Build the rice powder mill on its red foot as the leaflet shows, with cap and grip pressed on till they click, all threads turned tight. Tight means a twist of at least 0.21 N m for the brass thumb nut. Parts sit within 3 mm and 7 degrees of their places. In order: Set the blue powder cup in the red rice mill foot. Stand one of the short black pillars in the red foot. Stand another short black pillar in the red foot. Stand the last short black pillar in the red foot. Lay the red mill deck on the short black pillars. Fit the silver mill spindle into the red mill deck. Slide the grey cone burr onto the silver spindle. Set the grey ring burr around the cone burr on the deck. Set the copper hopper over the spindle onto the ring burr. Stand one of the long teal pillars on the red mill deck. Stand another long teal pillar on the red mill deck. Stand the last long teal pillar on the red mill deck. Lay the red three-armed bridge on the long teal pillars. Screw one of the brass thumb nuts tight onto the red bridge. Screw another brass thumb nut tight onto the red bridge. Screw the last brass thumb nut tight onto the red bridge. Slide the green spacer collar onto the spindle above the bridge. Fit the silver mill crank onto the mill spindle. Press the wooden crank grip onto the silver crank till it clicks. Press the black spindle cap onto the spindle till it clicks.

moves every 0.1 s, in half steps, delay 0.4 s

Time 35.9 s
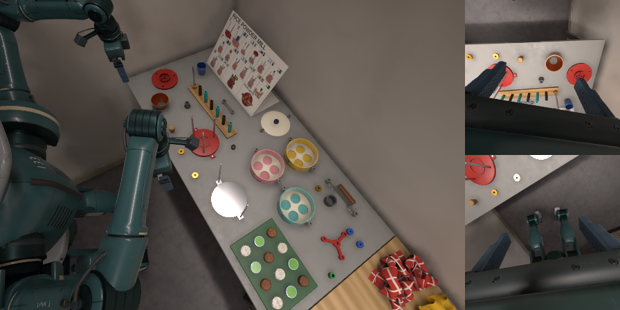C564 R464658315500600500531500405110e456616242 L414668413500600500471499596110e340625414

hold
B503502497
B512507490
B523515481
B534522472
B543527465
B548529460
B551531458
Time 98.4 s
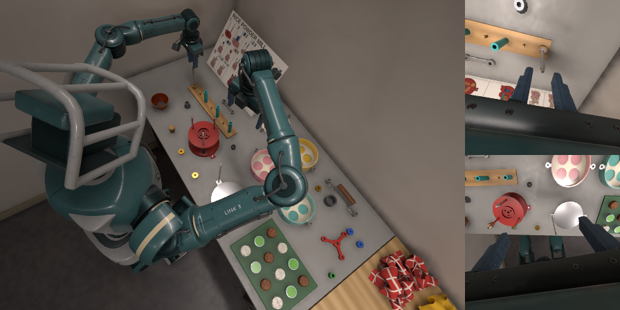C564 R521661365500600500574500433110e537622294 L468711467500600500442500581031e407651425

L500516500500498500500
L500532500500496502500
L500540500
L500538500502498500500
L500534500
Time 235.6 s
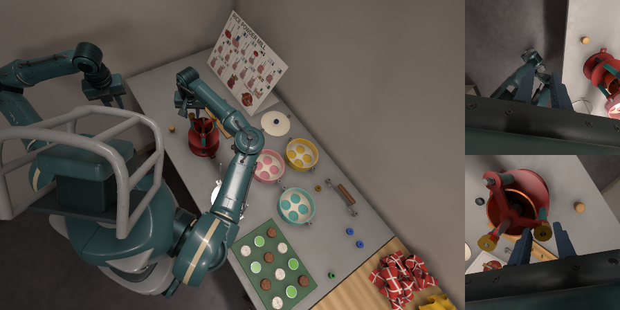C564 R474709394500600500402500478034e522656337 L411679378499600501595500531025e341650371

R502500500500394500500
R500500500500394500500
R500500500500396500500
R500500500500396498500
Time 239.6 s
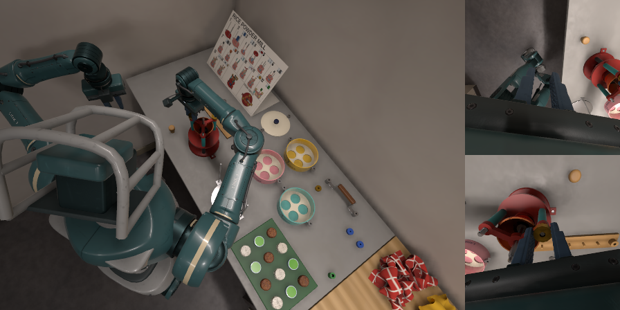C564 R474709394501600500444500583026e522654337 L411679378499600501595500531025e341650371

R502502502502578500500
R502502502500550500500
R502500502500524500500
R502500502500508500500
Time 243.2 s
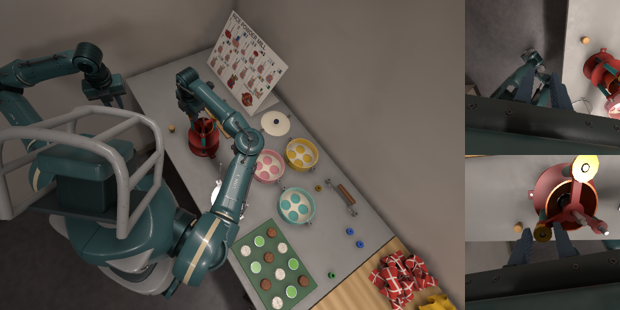C564 R474709394500600500583500444034e522658337 L411679378499600501595500531025e341650371

R500500500500490500500
R500502500500526500500
R500502500500564500500
R500502500500592500500
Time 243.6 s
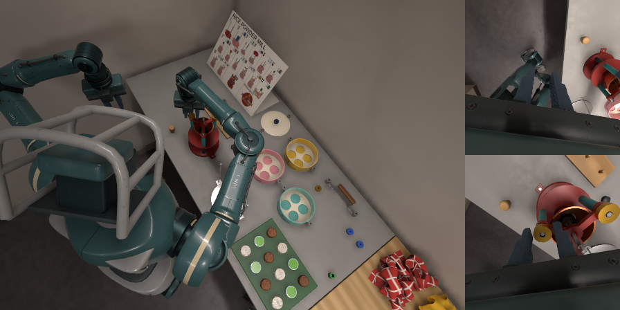C564 R474709394500600500600500504034e522658337 L411679378499600501595500531025e341650371

R500502500500604500500
R500502500500604500500
R500502500500604502500
R500502500500606502500
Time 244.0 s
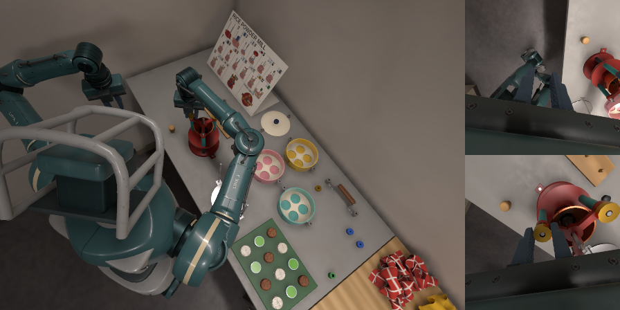C564 R474709394500600500597500476027e522658337 L411679378499600501595500531025e341650371

R500502502500606500500
R500502502500606500500
R500502502500606502500
R500502502500606502500
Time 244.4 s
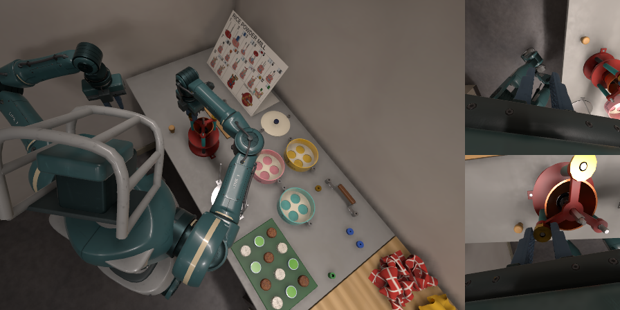C564 R474709394500600500553500415027e522658337 L411679378499600501595500531025e341650371

R500502502502606500500
R500502502502606500500
R500502502500606500500
R500502502500606500500
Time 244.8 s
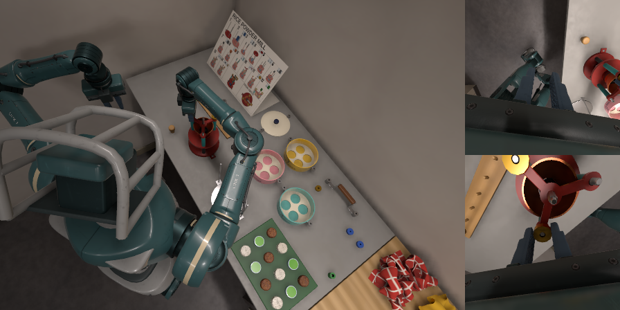C564 R474710394500600500478500402027e522657337 L411679378499600501595500531025e341650371

R500502502502606500500
R500502502502606500500
R501502504500606500500
R501502504500606500500
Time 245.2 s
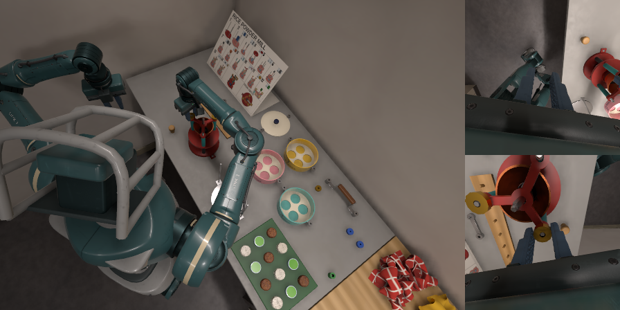C564 R474710394500600499416500446027e522656337 L411679377499600501595500531025e341650371

R501502504502606500500
R503502504502606500500
R503502504502604500500
R503502504502604500500
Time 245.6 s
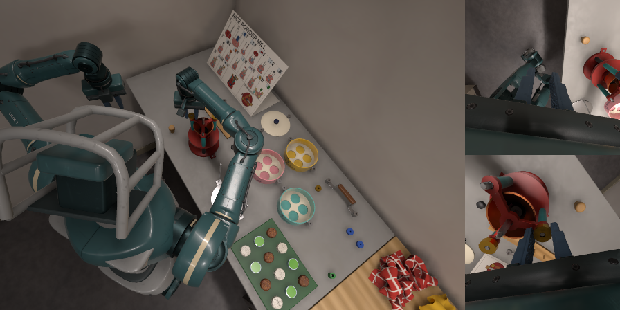C564 R474710394500600499402501521027e521656337 L411679377499600501595500531025e341650371

R502502502502606500500
R502502502502606500500
R502502502502606500500
R502502502500602500500
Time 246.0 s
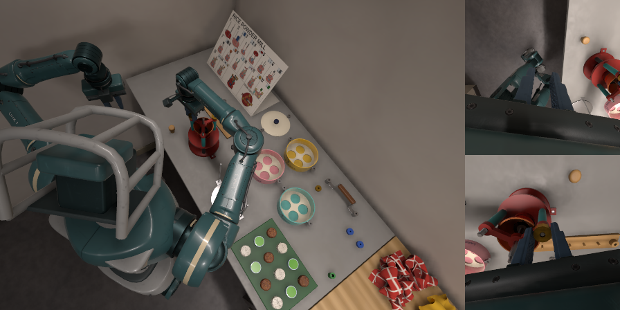C564 R474710394500600499444501583027e521655337 L411679378500600501595500531025e341650371

R502502502500578500500
R502502502500550500500
R502502502500526500500
hold
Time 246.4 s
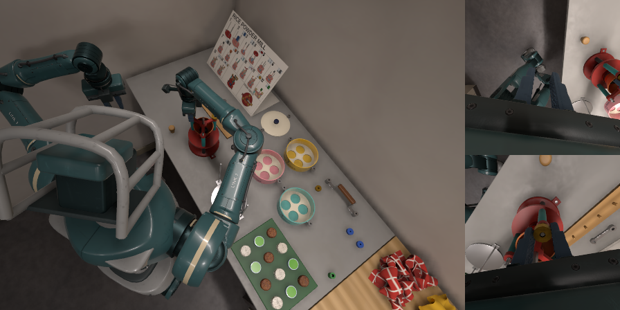C564 R474710394500600500518500598027e521654337 L411679378499600501595500531025e341650371

hold
R500500500
hold
hold
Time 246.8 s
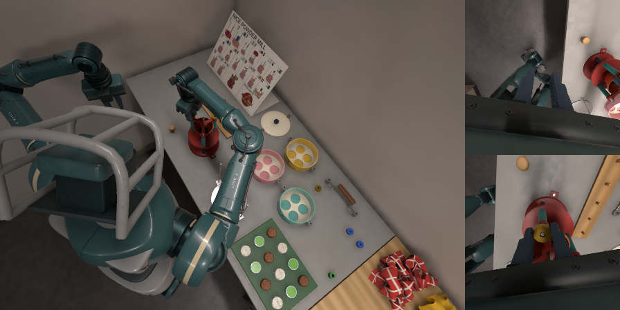C564 R474710394500600499549500587027e521653337 L411679378500600501595500531025e341650371

hold
R502500502500484500510
R502502502500464500507
R502502500500434500500
R500500500500410500500
R500500500500398500500
